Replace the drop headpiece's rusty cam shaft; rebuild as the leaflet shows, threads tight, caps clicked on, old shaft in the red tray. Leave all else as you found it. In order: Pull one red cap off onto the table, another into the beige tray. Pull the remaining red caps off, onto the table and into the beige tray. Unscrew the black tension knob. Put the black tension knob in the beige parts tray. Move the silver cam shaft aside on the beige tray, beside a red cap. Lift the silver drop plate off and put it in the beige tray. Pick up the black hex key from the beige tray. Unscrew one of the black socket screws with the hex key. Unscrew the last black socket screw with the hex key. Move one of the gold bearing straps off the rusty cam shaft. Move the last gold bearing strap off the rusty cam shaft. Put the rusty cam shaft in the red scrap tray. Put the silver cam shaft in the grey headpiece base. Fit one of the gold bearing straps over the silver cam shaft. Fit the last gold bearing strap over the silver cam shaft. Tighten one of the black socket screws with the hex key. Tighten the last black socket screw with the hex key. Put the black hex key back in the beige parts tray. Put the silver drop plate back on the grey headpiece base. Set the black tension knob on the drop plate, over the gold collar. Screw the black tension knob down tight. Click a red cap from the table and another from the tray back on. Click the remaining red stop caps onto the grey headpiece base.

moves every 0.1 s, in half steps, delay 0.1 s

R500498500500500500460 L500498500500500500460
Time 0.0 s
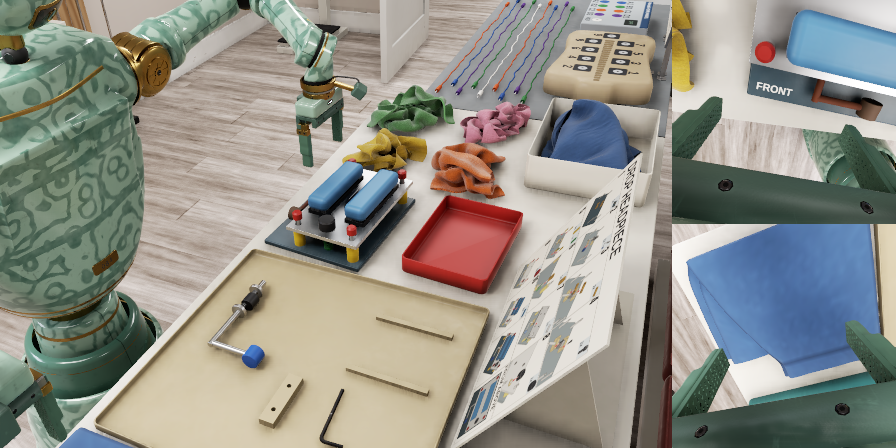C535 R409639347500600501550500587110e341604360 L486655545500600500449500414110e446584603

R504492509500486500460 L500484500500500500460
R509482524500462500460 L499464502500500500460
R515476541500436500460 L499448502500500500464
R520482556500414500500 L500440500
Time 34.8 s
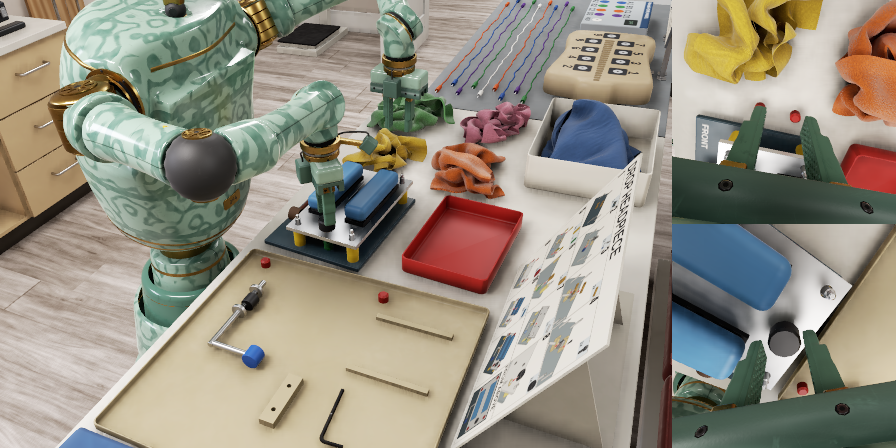C535 R486661493500600500505500400036e450598430 L526651559500600500587500450034e515587631

R497500501500618500500
R497500501500618500500
R499500502500618500500
R500498500500618500500
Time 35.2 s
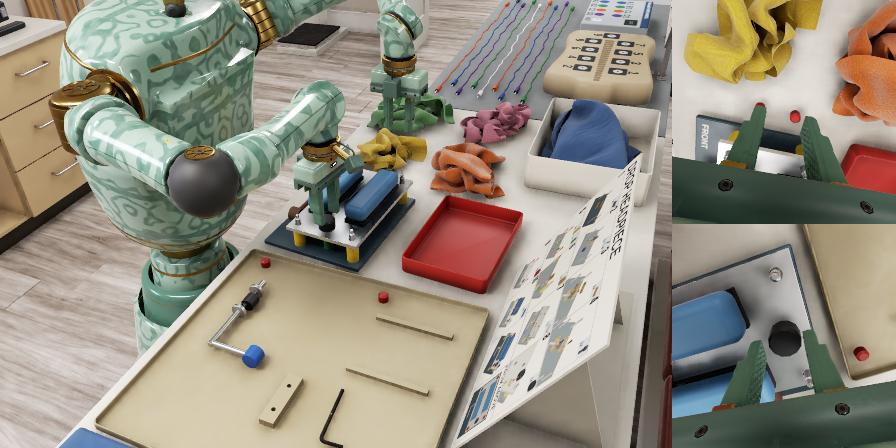C535 R486661493500600500427500432036e450605430 L526651559500600500587500450034e515587631

R500500500500616500500
R500502500500616500500
R499506502501618498500
R497512501500618500500
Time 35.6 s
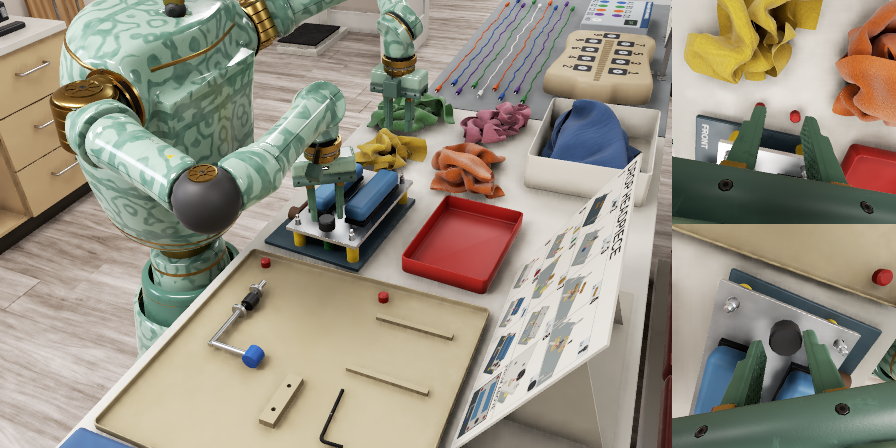C535 R487662493500600500401500512036e450612430 L526651559500600500587500450034e515587631

R498516499500614500500
R500512500500578500500
R499504502500532500500
hold
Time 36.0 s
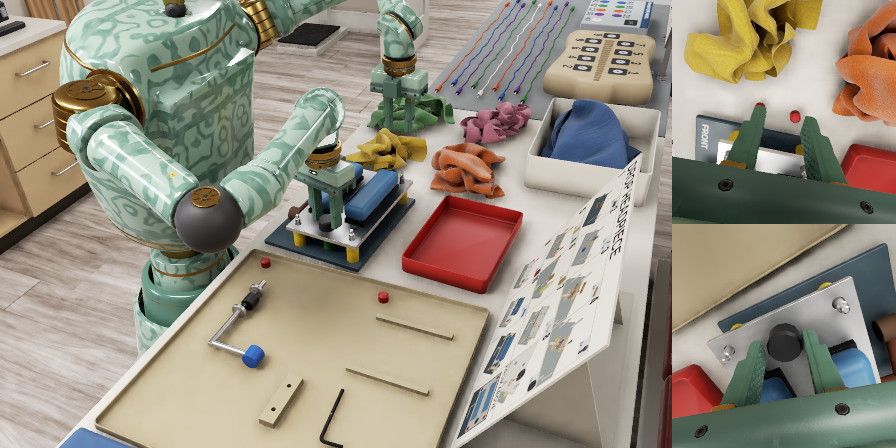C535 R487664493500600500430500571036e449619431 L526651559500600500587500450034e515587631

hold
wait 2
R498500499
R497500501
hold
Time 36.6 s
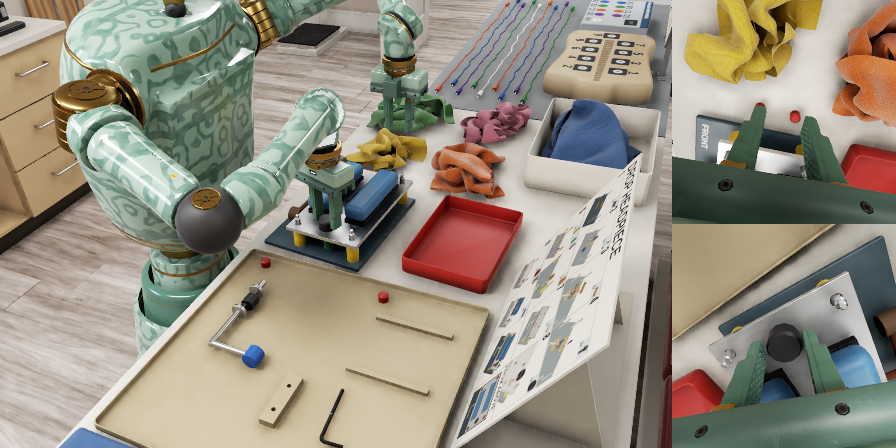C535 R486664493500600500430500571036e449619431 L526651559500600500587500450034e515587631

hold
hold
R500500500500500500464
hold
hold
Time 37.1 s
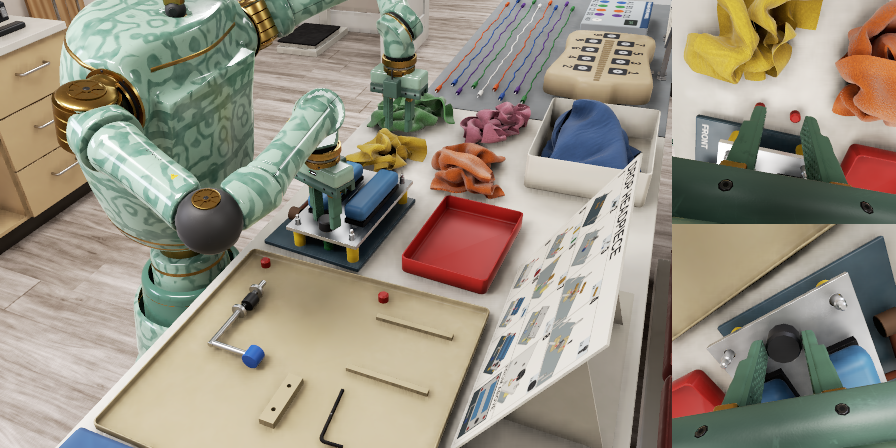C535 R486664493500600500430500571031e449619431 L526651559500600500587500450034e515587631

hold
R498500499500482500500
R498500499500438500500
R498500499498400499500
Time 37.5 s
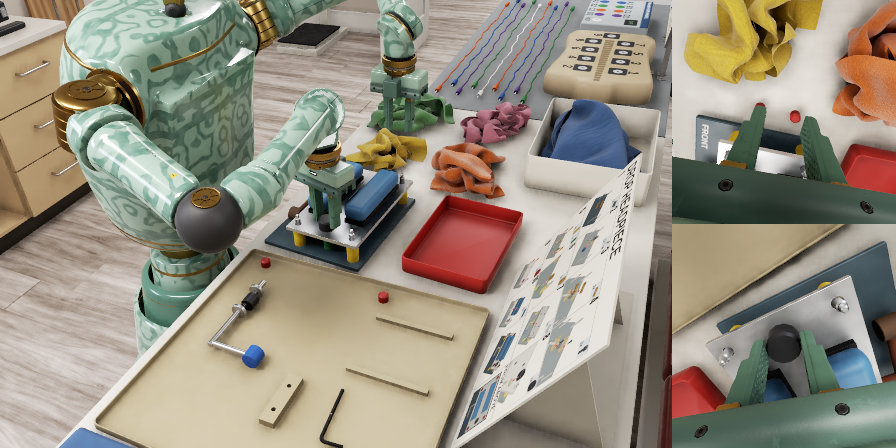C535 R486664493500600500417500556031e449617431 L526651560500600500587500450034e515587631

R498500499498386499500e503470495
R498500499498382499500
R498500499498382499500
R498500499498382499500
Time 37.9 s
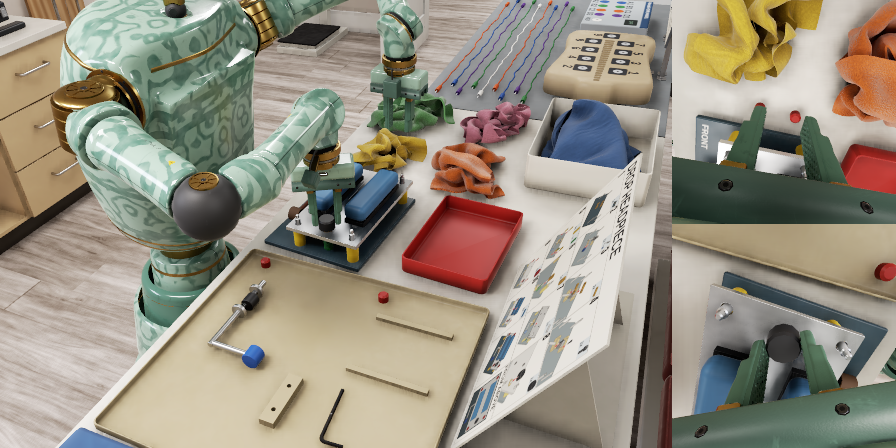C535 R486664493500600500403500474031e450610430 L526651559500600500587500450034e515587631

R501500498498382499500
R501500498498382499500
R501500498498382499500
R500500500498380499500
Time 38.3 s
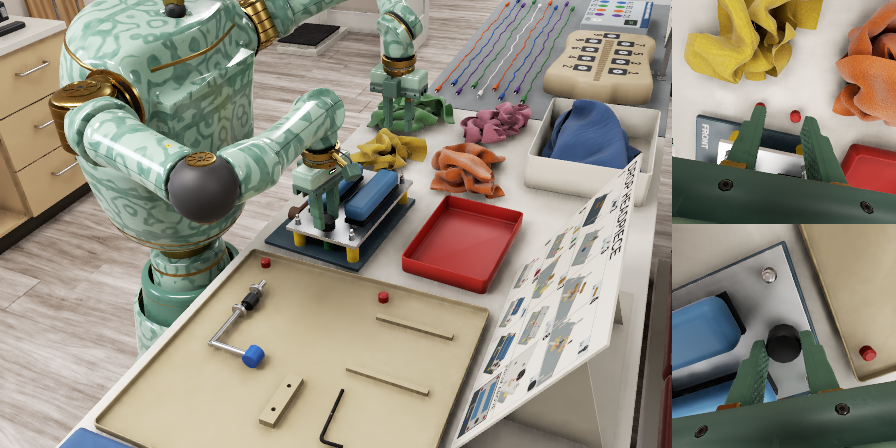C535 R486664493500600500458500409031e450603430 L526651559500600500587500450034e515587631

R502500501498382499500
R502500501498382499500
R502498501498382499500
R502498501498380499500
